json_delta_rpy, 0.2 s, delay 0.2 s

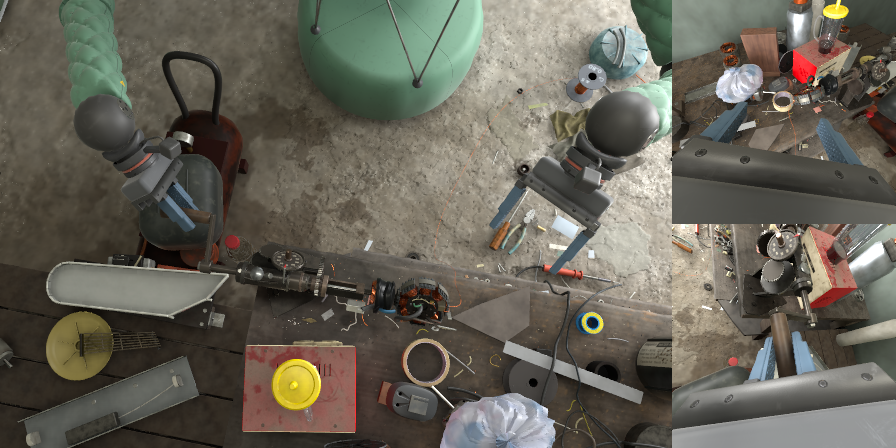R 763 -275 591, 48 59 -65, 80 1 60, 24. L 728 273 709, 75 -34 -57, -54 -81 -23, 98. Camera 927 19 1501, -21 -4 -98, -18 98 0

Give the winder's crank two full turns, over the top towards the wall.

{"right": {"position": {"x": 40.6, "y": 1.1, "z": 14.3}, "grip": 0.18}, "left": {"position": {"x": 5.8, "y": -24.9, "z": -11.3}, "rotation": {"roll": 7.3, "pitch": -0.7, "yaw": -2.5}, "grip": 0.85}}
